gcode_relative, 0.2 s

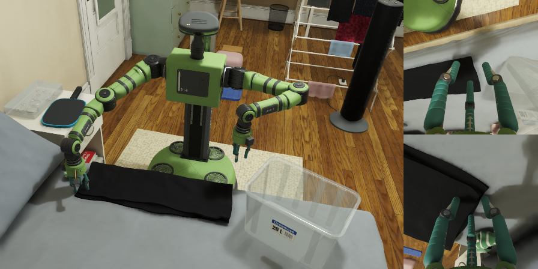R 584 -405 22, 0 7 -100, 87 -50 -3, 48. L 370 273 174, 0 0 -100, -26 97 0, 50. Camera 1692 281 1222, -80 -11 -58, -18 98 6

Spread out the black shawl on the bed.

T1 G91 G1 X0.7 Y5.1 Z0.2 A0.8 B0.3 C0.1 S37.9
